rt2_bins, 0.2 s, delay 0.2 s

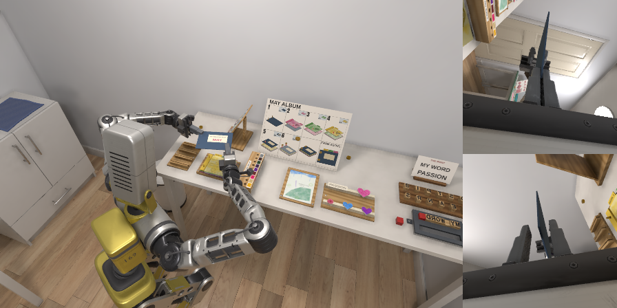R 489 34 222, 56 83 0, 0 0 -100, 29. L 467 203 221, 23 -97 0, 0 0 100, 2. Base. Camera -74 -665 1079, 46 54 -70, 75 -66 -2

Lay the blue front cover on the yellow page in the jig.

0 128 128 128 128 128 128 255 128 128 128 128 128 128 203 128 128 128
